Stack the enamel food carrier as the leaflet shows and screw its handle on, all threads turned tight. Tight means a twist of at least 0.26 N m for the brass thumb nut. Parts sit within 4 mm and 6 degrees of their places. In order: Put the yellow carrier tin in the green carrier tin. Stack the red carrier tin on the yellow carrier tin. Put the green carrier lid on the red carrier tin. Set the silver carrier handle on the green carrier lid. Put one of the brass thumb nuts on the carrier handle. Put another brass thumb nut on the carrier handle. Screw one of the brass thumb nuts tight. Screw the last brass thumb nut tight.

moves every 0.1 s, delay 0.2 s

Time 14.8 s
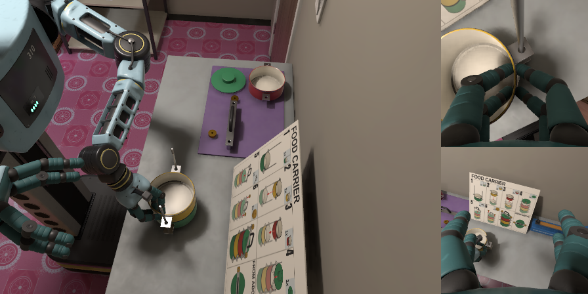C557 R443617299589546508515488402112t519434631i519566631m481566631r481434631e371660270 L457708334544587481444511418002t519509630i519491631m481490631r481509630e443650421

Lt500506501i500493500m500494500r500508500
Lr500503500
Lt500501500
hold
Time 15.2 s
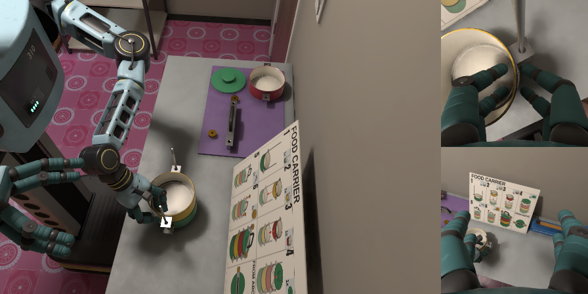C557 R443617299589546508515488402112t519434631i519566631m481566631r481434631e371659270 L457708334544587481444511418019t519517631i519482631m481482631r481518631e443650421

hold
L499490501t500501500i500499500m500499500r500501500e500501501
L498479502e502495501
L495466503
L491458507
L484453519499501500500
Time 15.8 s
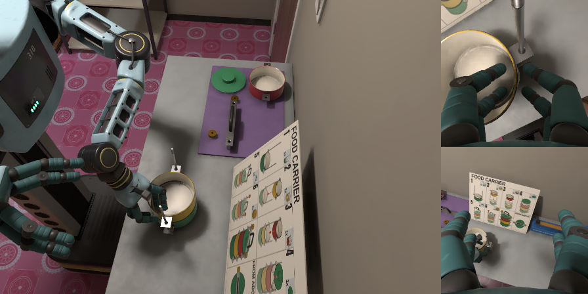C557 R443617299589546508515488402112t519434631i519566631m481566631r481434631e371660270 L457703335544587481444511418022t519519631i519481631m481481631r481519631e443649421

L479455535
L483470555498502499500
L492488570498502499500
L508502578499502499500e515506577
